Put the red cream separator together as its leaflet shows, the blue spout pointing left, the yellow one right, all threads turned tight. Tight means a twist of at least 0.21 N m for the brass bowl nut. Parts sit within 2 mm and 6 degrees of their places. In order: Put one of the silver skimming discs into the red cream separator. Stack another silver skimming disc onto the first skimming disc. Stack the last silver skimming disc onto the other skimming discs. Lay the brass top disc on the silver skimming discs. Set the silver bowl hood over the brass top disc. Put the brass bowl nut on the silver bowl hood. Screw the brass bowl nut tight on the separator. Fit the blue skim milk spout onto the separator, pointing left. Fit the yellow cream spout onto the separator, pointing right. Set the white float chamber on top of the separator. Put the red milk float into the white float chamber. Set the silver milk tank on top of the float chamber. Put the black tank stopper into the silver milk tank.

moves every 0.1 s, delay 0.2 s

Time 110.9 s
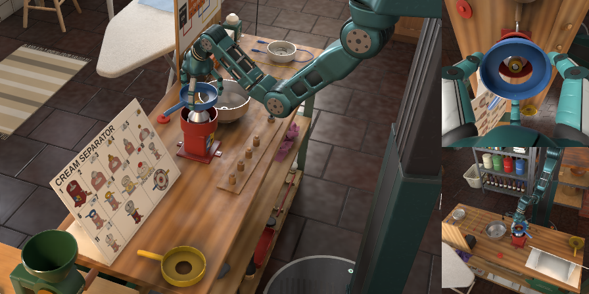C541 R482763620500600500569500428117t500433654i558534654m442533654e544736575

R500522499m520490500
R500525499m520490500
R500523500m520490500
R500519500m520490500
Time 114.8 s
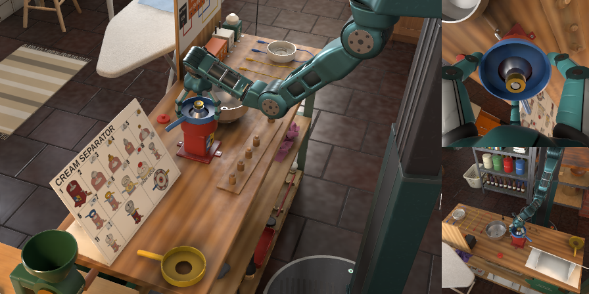C541 R483779620500600500502500400118t500432653i558533653m442534653e540734572

R500500500500479500500
R500500500500487500500t500516500i478487500m523487500
R500500500500493500500
Rt500515500i479488500m522488500
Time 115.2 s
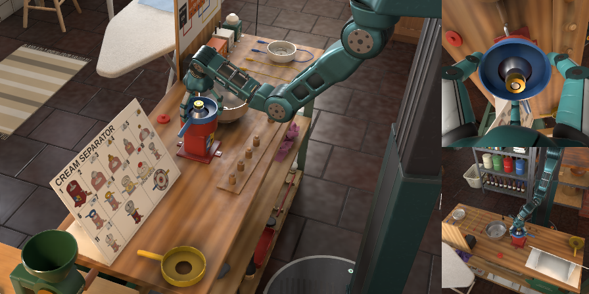C541 R483779620500600500536500407117t500432653i557533653m442533653e544737571

Rt500514501i480489501m521488501
Ri481489501m520489501
Rt500513501i482489501
Rm519489501
hold
R500500499
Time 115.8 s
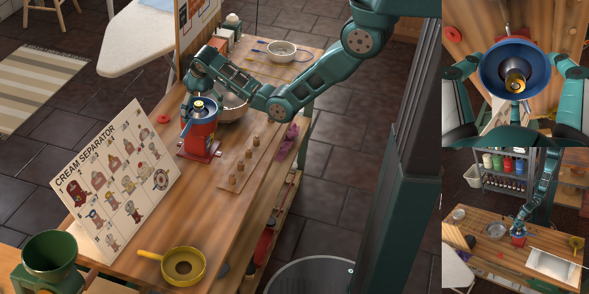C541 R483779620500600500540500408117t500432653i558533653m442534653e545737571

R501500498
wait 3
Rt500507501i490494501m510494501
Rt500501500i500500501m500500501
Rt500499500i501500500m499500500
Rt500498500i501501500m499501500
Rt500498500i501501500m499501500
Rt500497500i502501500m498501500
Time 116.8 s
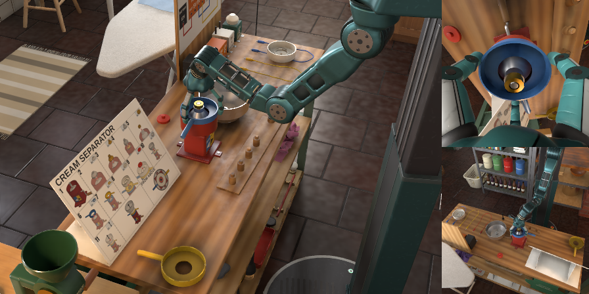C541 R483779619500600500540500408122t500430653i559534653m440535653e545738571

Rt500497500i503502500m497502500
Rt500497500
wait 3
Rt500501500
hold
hold
R500490500t500498500i503502500m498501500
R499480497500498500500
R498473483500494500500
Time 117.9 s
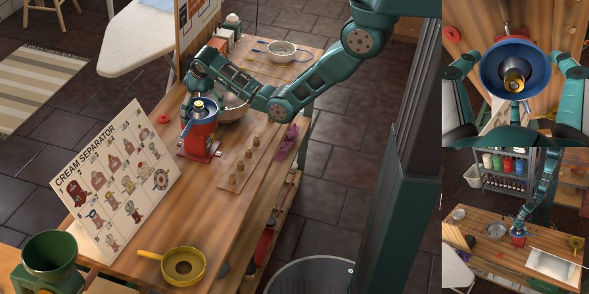C541 R483779619500600500540500408129t500427653i562536653m437536653e545738571

R498474467500490500500
R498484454500488499500
R498495447499488499500
R498504445499488499500
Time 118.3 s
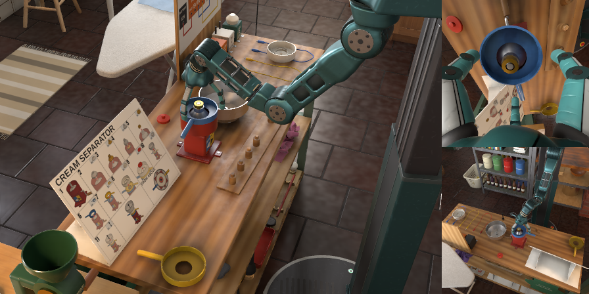C541 R482769613500600501547501412134t500424653i565538653m435537653e544738569

R497508446499488500500
R497512447499487500500
R497513447499487500500
R497515447500488500500
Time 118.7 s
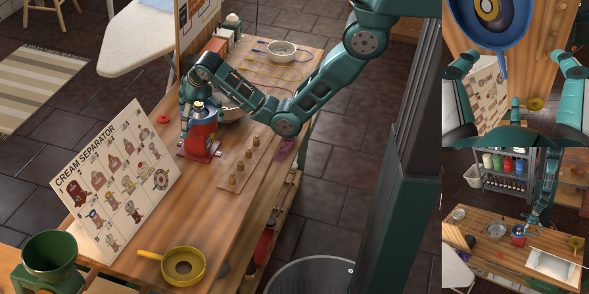C541 R481769590500600501562500421134t500424653i565538653m435537653e548742559

R497516447500488500500
R497517447499488500500
R497517448499488500500
R497518449499488500500
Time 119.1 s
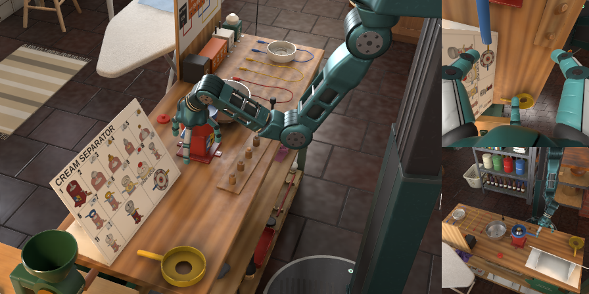C541 R480775568500600501575500434134t500424653i565538653m435537653e552745550

R497519449499487500500
R498519448499487500500
R498518448500488500500
R497519448499488501500
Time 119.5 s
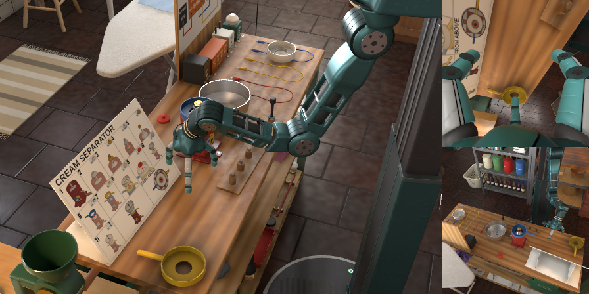C541 R478783546501600500586500448134t500424653i565538653m435537653e555746544

R497519449499488501500
R497520449499488500500
R497521449500488500500
R497522450499488500500
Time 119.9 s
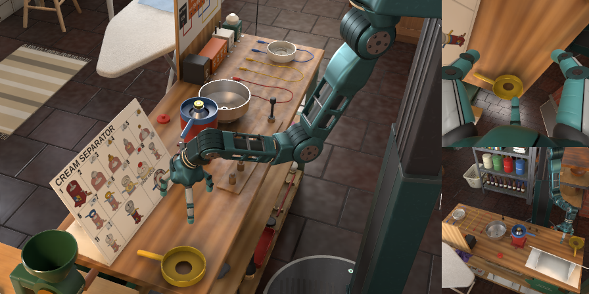C541 R477791524500600500593500464134t500424653i565538653m435537653e555746537

R498523451499488500500
R498524455499488501500
R498523461499489501500
R499519474499492500500
